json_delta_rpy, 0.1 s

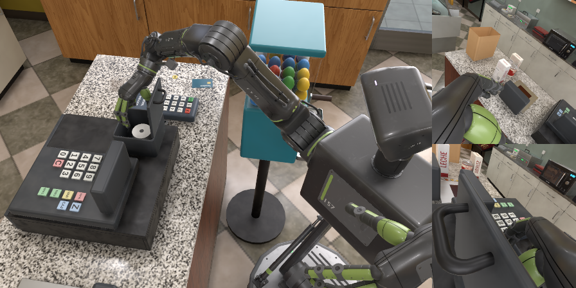R 353 -583 217, 18 31 -93, 98 -1 19, 63, tips 15 7 125, 24 85 125, 6 86 125, -10 40 62, -22 40 56. L 338 78 534, 19 -80 -57, -95 -29 9, 96, tips 15 12 123, 21 -106 124, 4 -106 125, -13 -107 122, -28 -104 102. Camera 595 151 1019, -36 -51 -78, -81 59 0

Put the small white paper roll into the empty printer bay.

{"right": {"position": {"x": 3.9, "y": -8.1, "z": 15.6}, "rotation": {"roll": -0.2, "pitch": -2.1, "yaw": -1.4}, "little": {"little_x": -0.3, "little_y": 0.1, "little_z": 1.0}}}
